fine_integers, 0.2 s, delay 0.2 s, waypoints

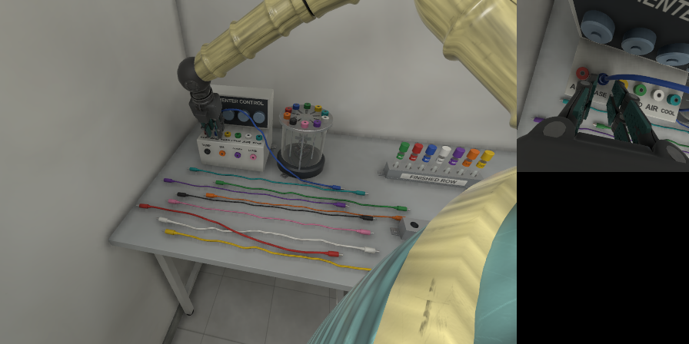R 890 77 151, 34 -16 -93, -46 -89 -1, 26. Base. Camera 134 133 602, 73 -20 -66, -27 -96 -1
88988,7730,15094,29216,-7180,5698,2645,0,0,0

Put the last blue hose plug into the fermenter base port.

85832,9326,19177,29429,-5163,4738,2564,10,0,1
